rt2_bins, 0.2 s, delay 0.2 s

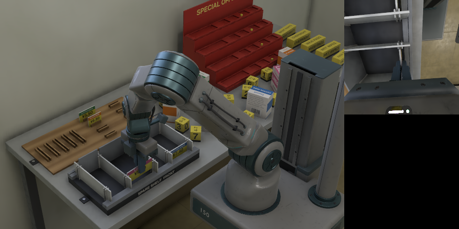R 198 -306 63, -1 0 -100, 0 100 0, 3. Base. Camera 965 611 1115, -57 -58 -58, -72 70 0

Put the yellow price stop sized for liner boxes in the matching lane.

0 128 127 125 128 128 128 255 128 128 128
